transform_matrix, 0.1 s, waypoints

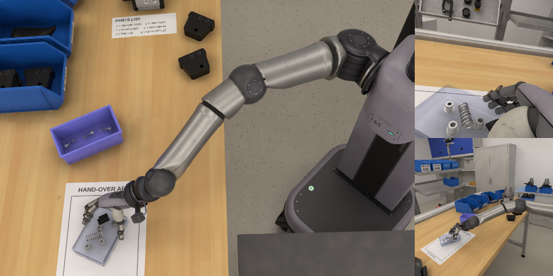R 763 -326 36, 62 17 -76, 34 -94 7, 81, tips 13 -7 104, 17 86 104, 3 86 105, -11 86 102. Camera 823 156 1278, -29 -34 -90, -70 72 -5
matrix: 0.704 0.345 0.621 0.763 0.307 -0.936 0.172 -0.326 0.641 0.069 -0.764 0.036; gripper: 0.081; thumb: 0.013 -0.007 0.104; index: 0.017 0.086 0.104; middle: 0.003 0.086 0.105; ring: -0.011 0.086 0.102

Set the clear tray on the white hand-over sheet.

matrix: 0.701 0.344 0.624 0.764 0.306 -0.936 0.172 -0.328 0.644 0.070 -0.762 0.025; gripper: 0.066; thumb: 0.012 0.022 0.106; index: 0.017 0.068 0.107; middle: 0.003 0.076 0.106; ring: -0.011 0.082 0.103
